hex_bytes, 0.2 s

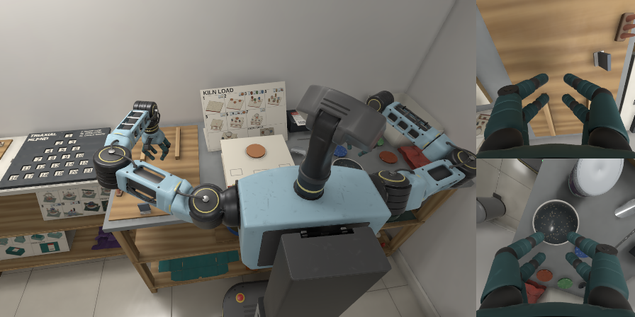R 505 727 777, 0 100 0, -63 0 78, 32, tips 19 -24 131, 19 24 131, -19 24 131, -19 -24 131. L -316 774 772, 1 100 0, -100 1 3, 21, tips 19 19 131, 19 -18 131, -19 -18 131, -19 18 131. Base. Camera 918, 1 72 70, 100 -2 0

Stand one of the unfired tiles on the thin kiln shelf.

800800800800800800B6B800800800800800800800800800800800800854A708597F87FB637CD9800800800800800800800800800800800800800800800
